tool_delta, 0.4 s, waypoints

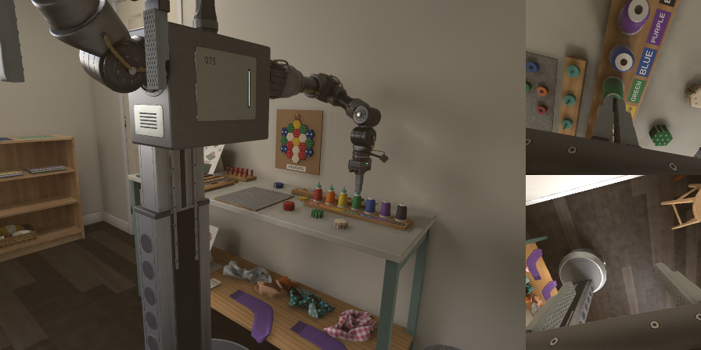R -146 -24 290, 0 100 0, -62 0 -78, 110. L 387 323 1222, 0 100 0, -62 0 -78, 4. Base. Camera 1226, 0 22 98, 100 -2 0

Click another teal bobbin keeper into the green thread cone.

R500501500 L500501503500500500514 B500500500
